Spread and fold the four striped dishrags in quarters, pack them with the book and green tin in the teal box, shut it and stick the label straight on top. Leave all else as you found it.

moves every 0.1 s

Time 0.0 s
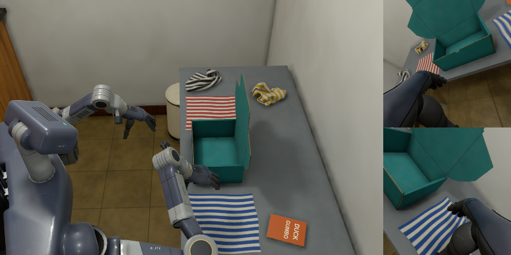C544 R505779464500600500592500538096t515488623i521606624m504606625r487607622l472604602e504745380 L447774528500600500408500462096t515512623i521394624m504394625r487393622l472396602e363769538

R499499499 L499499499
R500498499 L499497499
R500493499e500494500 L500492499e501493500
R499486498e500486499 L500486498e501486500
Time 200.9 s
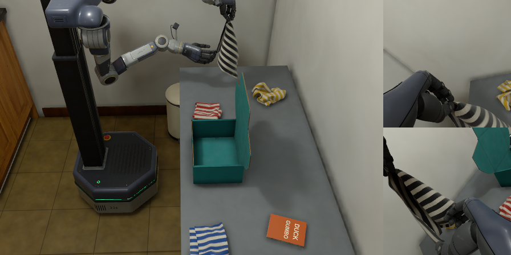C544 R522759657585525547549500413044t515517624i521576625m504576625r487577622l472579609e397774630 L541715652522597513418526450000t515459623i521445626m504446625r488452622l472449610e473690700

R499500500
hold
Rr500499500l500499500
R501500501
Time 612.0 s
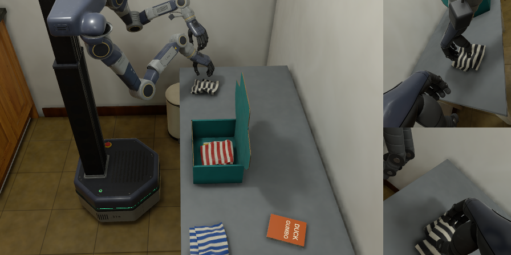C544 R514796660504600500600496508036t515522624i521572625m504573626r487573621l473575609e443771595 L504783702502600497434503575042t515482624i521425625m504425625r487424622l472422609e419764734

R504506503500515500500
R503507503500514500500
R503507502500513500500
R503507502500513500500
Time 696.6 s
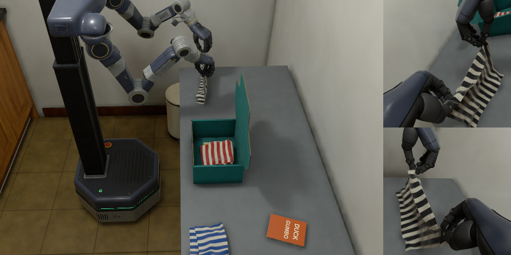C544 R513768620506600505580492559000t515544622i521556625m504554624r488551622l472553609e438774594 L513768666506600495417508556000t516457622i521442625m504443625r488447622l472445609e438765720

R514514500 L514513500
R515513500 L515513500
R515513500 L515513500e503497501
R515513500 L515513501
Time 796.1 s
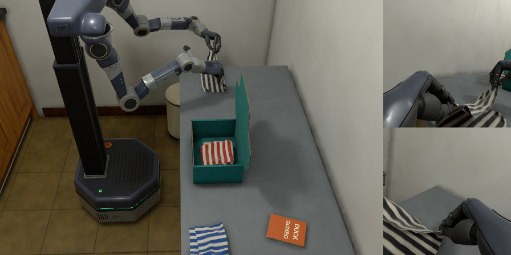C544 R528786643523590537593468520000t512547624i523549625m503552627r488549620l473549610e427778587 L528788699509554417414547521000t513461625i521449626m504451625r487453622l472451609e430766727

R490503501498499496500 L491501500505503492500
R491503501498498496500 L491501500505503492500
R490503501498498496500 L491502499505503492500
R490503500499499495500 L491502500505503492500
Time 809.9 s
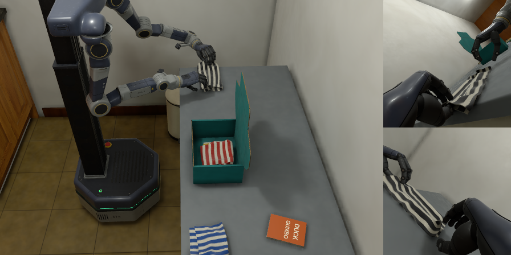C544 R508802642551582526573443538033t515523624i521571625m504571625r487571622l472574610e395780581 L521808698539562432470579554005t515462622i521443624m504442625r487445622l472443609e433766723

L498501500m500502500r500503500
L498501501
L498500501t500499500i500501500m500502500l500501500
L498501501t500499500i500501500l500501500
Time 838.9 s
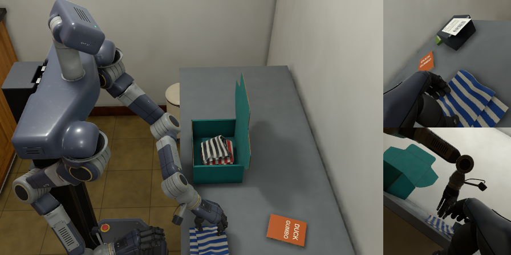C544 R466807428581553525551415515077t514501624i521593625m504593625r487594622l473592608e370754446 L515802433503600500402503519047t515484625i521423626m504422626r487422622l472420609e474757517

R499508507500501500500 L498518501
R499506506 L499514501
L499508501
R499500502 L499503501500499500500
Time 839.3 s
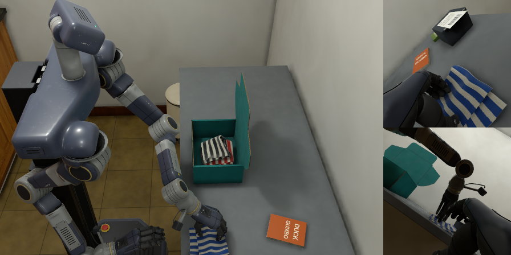C544 R466810431582553524551415515077t514501624i521593625m504593625r487594622l473592608e371754447 L514808433503600500402503519047t515484625i521423626m504422626r487422622l472420609e473759517

hold
Li499499500
hold
hold
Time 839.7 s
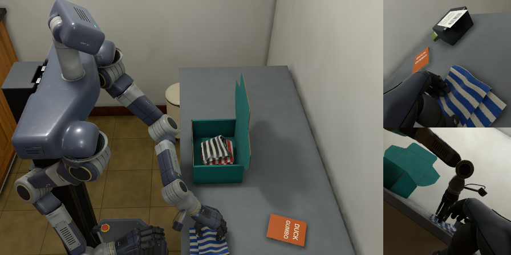C544 R466810431581553524551415515077t514501624i521593625m504593625r487594622l473592608e371754447 L514808433503600500402503519047t515484625i521422626m504422626r487422622l472420609e472759517

Lm501500500
R500500502
L499500502i500500499m501500499
hold
R499499501
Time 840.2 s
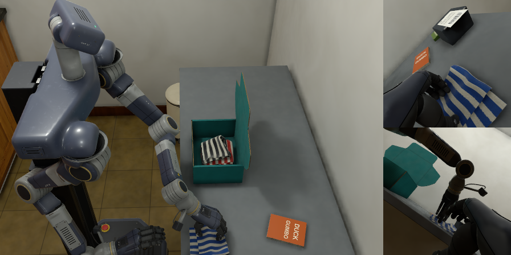C544 R466810431581553524551415515077t514501624i521593625m504593625r487594622l473592608e371754447 L514808434503600500402503519047t515484625i521422625m505422625r487422622l472420609e472759517

Lm499500500
hold
L499500501500502500500i501500501
L500501502500503500500m500500501
L500501502499503500500
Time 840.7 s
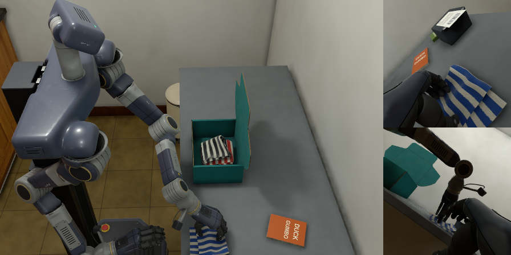C544 R466810431581553524551415515077t514501624i521593625m504593625r487594622l473592608e371754447 L515809434503600499402503521047t515484625i521422625m504423625r487422622l472420609e472759518

L499501502499504500500
L499501502500505500500t499500500
L499501503500506500500
L499501503500507500500
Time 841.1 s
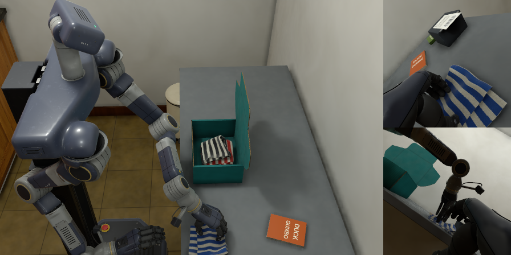C544 R466810431581553524551415515077t514501624i521593625m504593625r487594622l473592608e371754447 L514809435503600499404504529047t515484624i522422626m504423625r487422622l472420609e472760521

L498501503500508500500i499501500m500499500
L498501504500508500500
L499501504500509500500
L499501504500510500500
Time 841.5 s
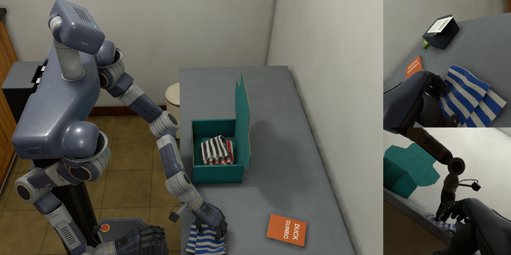C544 R466810431581553524551415515077t514501624i521593625m504593625r487594622l473592608e371754447 L514809436503600498409504542047t515484624i521422626m504422625r487422622l472420609e472761525

L499501504500511500500t499501500
L499501504500511500500
L499501504500511500500
L498501504500511500500
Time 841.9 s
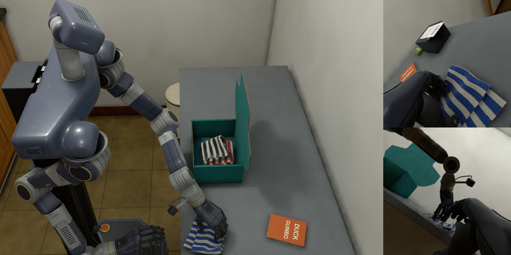C544 R466810431581553524551415515077t514501624i521593625m504593625r487594622l473592608e371754447 L514809437503600498417504556047t515484624i521422626m504422625r487422622l472420609e472762530

L498502504500511500500
L499501504500511500500
L499501504500511500500
L499501503500511500500t498501500i501500500
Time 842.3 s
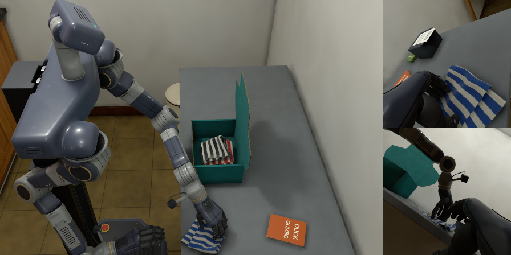C544 R466810431581553524551415515077t514501624i521593625m504593625r487594622l473592608e371754447 L514809438503600497428504569047t515484624i521422626m504422625r487422622l472420609e473762534

L498501504500511500500i501500499
L498501504500511500500
L498501503500511500500
L499501503500511500500
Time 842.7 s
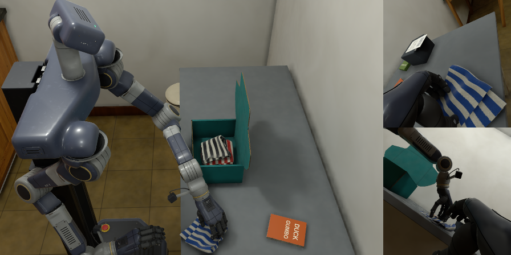C544 R466810431581553524551415515077t514501624i521593625m504593625r487594622l473592608e371754447 L514809439502600497440504580047t514484624i521422625m504422625r487422622l472420609e474762537

L499501503500511500500
L499501504500511500500t500502500
L499501504500511500500i500501501m500501500
L498501504500511500500
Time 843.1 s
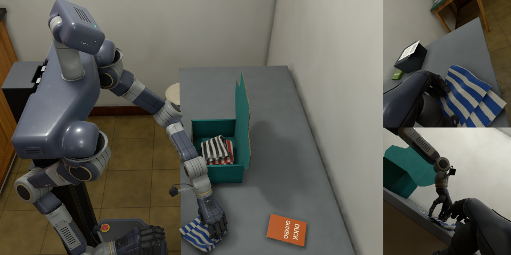C544 R466810431581553524551415515077t514501624i521593625m504593625r487594622l473592608e371754447 L513809441502600497454504589047t515484624i521422625m504422625r487422622l472420609e475760539

L498501504500511500500
L498501503500511500500
L498501503500512500500i499500500
L497501504500513500500
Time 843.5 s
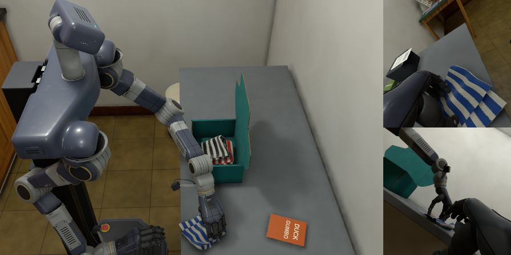C544 R466810431581553524551415515077t514501624i521593625m504593625r487594622l473592608e371754447 L513809442501600496470504595047t515484624i521423626m504423625r487422622l472420609e477758541

L496501504500513500500
L495501504501512500500
L495501503500512500500i500499500
L494501503500512500500t500501500
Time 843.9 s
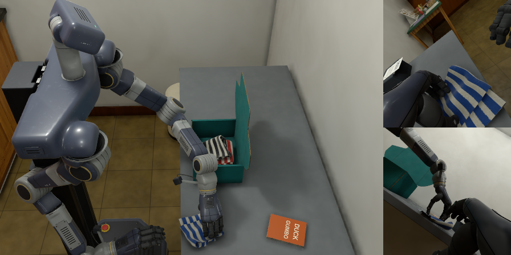C544 R466810431581553524551415515077t514501624i521593625m504593625r487594622l473592608e371754447 L511809443500600496488504599047t515484624i520423626m504423625r487422622l472420609e478757541

L494501503500512500500i501499500m500499500
L493501503500511500500
L492501503500510500500
L492501502500508500500
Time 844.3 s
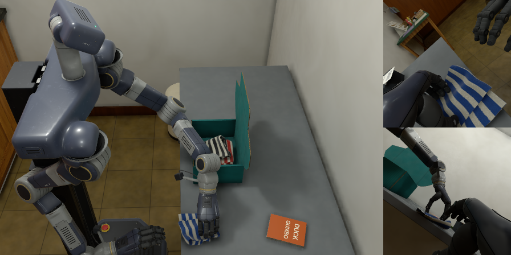C544 R466810431581553524551415515077t514501624i521593625m504593625r487594622l473592608e371754447 L509809444500600496504504600047t514484624i521422626m504422625r487422622l472420609e479756541

L492501502500507500500t501501500
L491501501500506500500
L490501501501505500500
L489501501501505500500
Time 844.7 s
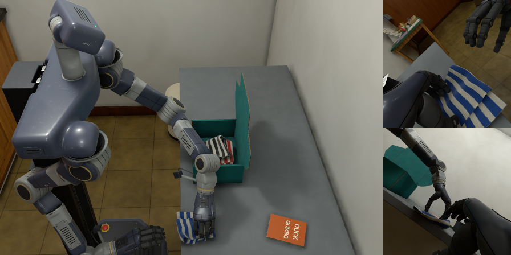C544 R466810431581553524551415515077t514501624i521593625m504593625r487594622l473592608e371754447 L505809444500600497512503599048t514485624i521422626m504422625r487422622l472420609e479757541

L489501501500504500500m501501500
L490501501500503501500t502500501
L490501501i500501500
L491502500500502500500
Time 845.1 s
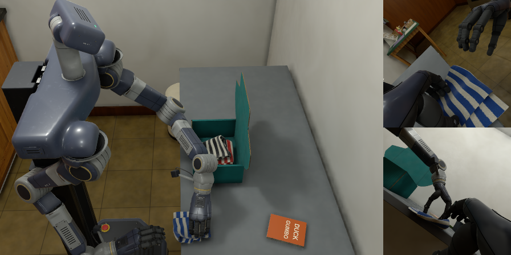C544 R466810431581553524551415515077t514501624i521593625m504593625r487594622l473592608e371754447 L502809444500600496516504599048t515485625i521423626m505423625r487422622l472420609e478757542

L492502500t502500500
L493501501i500500499m499500500
L494501501
Lt502499500
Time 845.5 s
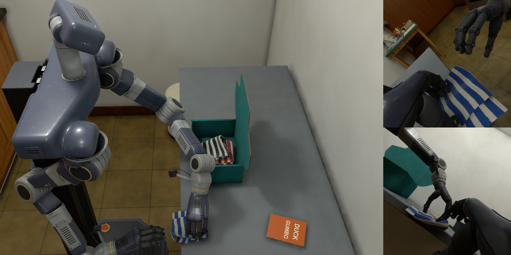C544 R466810431581553524551415515077t514501624i521593625m504593625r487594622l473592608e371754447 L500809444500600496517503598047t515485625i521423625m504423625r487422622l472420609e477758542

Li500499501m500499500
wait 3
R500500502e498499498
R500501503500501500500t501501500m500499500r500499500l499502499e497498496
R501501504t501500500
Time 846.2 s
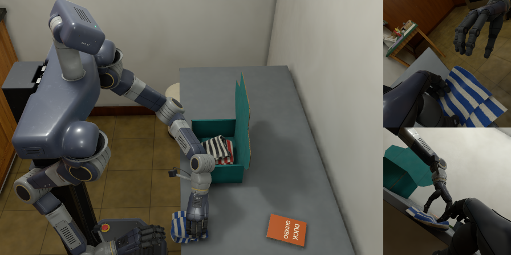C544 R467810432582553524551415514077t515501624i521593625m504593625r487594622l473592608e370754447 L500809444500600496517503599048t515485625i521422626m504422625r487422622l472420609e477758542

R502501506500501500500r500498500l499501500
R504501508t500505500i500497500m500498500e500499502
R505502509499502500500t500502500r500498500l500501500e499499499 Lt501499499i499500499
R506502509t500505500e499499498
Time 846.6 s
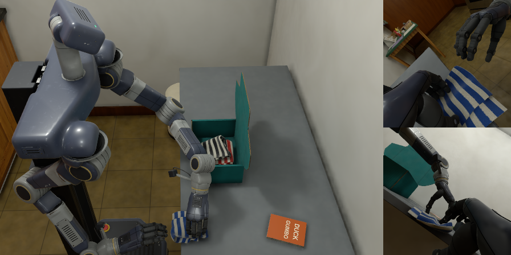C544 R469811435582553522551415514072t515504624i521590625m504591625r487592622l472592608e370754447 L500809444500600496517503599047t515484624i521422625m504422625r487422622l472420609e477758542

R505501508500501500500t500501500i500498500m500498500r500498500l500499500e500500498 Lm500500501
R506501508500501500500t500505500i500498500e501501501 L499501500
R506502508500501500500t499500500m500497500r500498500l500499501e502502503 Li501500501
R507501508500501500500t500504500i500498500m500499500e503502504 Lt500499501
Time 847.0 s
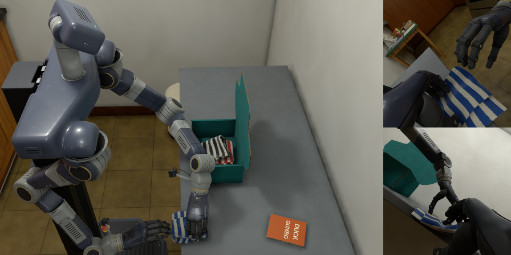C544 R472812438582553520552415513066t515507625i521588625m504589625r487590622l472592608e371754447 L500809444500600496517504599047t516484624i521422625m504423626r487422622l472420609e477758542

R507500507500501500500t500499500i499500500r500498500l500498501e503502503
R507500506t500504500i500498500m500499500r500498500e502502499
R507500506t500499500m500497500r500497500l500499500e501503496
R508500506t500504500i500498500m500499500r500498500l500499500e502503497
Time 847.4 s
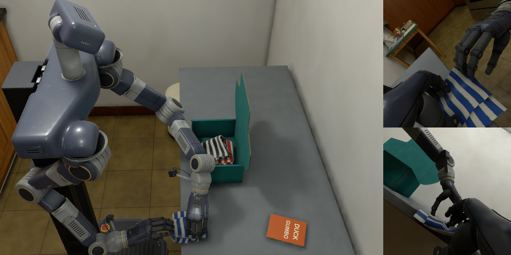C544 R475812441582553520552415513063t515509625i521587625m504587625r487587622l473589609e372755447 L500809444500600496517504599047t516484625i521422626m504423626r487422622l472420609e477758542

R509500506t500500499i500498500m500497500r500498500l500499500e503504500 Lm500499500
R509500505t500504500i500498500m500499500l500499500e504504501
R509499505t500499500i500498500m500497500r500498500l500498500e504504500 Lt499499500
R510499505l500499500e504504500 Lm501499500
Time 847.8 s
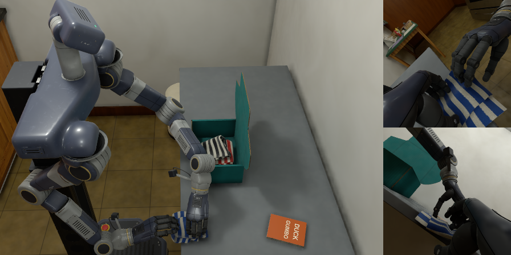C544 R480812444582553520552415513059t515511624i521584625m504585625r487585622l473587609e373757447 L500809444500600496517504599047t516484625i521422626m504422626r487422622l472420609e477758542

R510499503t500503500i500496500m500496500r500496500l500497500e504505500
R507499503t500502500i500499500m501500500r500495500l500496500e503503500 Lt499500500
R505498503t500507500i500497500m500499500r500495500l500495500e502502500
R504496501t500506500i500493500m500493500r500494500l500495500e501501500 Li499500499m500499499
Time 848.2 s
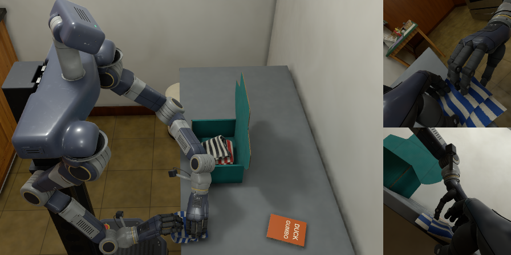C544 R483812445582553520552415513054t515513624i521582625m504583625r487580622l473582609e374758447 L500809444500600497517503599047t515484625i521422626m505422625r487422622l472420609e477758542

R503494501t500511500i500488500m500488500r500491500l500489500e499499500
R501494501t500510500i500488500m500488500r500489500l500489500e499498500 Lm499500500
R500496500t500501500i500499500m500499500r500495500l500495500e499499500
R500498500t500506498i500497499m500499499r500495500l500496500e499500500
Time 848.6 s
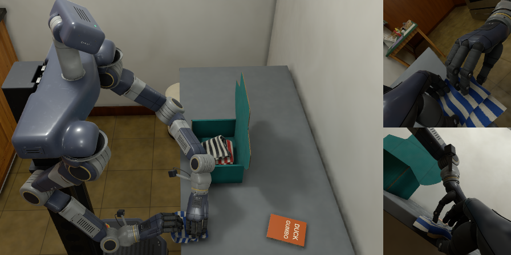C544 R485810445582553520552415513032t515523624i521570626m504571625r487569622l473571610e374758447 L500809444500600497517503599047t515484625i520422625m504422625r487422622l472420609e477758542

Rt500501500i500499500m500498500
Rt500506499i500495499r500496500l500496500
Rt500500501i500498501r500497500l500497500 Li501500501
R499499500t500503500i500496500m500495500r500497500l500497500
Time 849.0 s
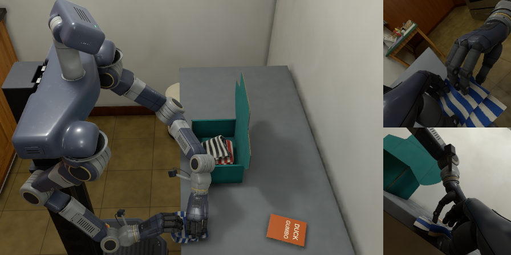C544 R485810445582553520552415513027t515527624i521567625m504570625r487565622l473567610e374758447 L500809444500600497517503599047t515484625i521422625m504422625r487422622l472420609e477758542

Ri500496501m500495500 Lt500500499m500501500
Rt500504500i500496500m500495500
Rt499500500i500499500m500499500r500497500l500497500
Rt500506499i500496499m500498500r500495500l500495500
